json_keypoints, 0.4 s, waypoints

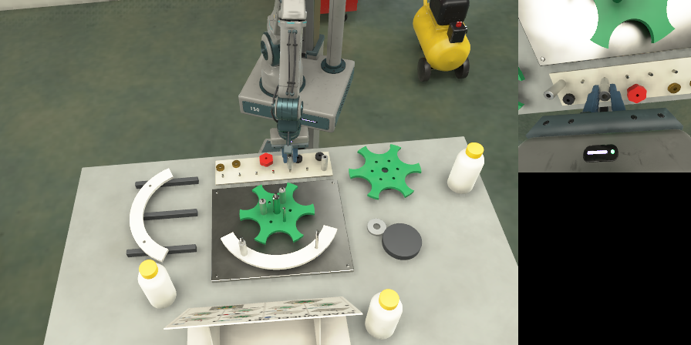R 382 133 66, 0 0 -100, 36 -93 0, 19. Base. Camera 1306 450 1259, -56 -26 -79, -34 94 -7
{"arm": {"points": [382.7, 132.3, 185.6, 375.4, 150.7, 65.6, 389.6, 114.3, 65.5]}, "base": [0.0, 0.0, 0.000]}

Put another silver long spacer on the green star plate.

{"arm": {"points": [430.2, 144.2, 260.1, 426.6, 153.4, 140.1, 433.8, 134.7, 140.1]}}
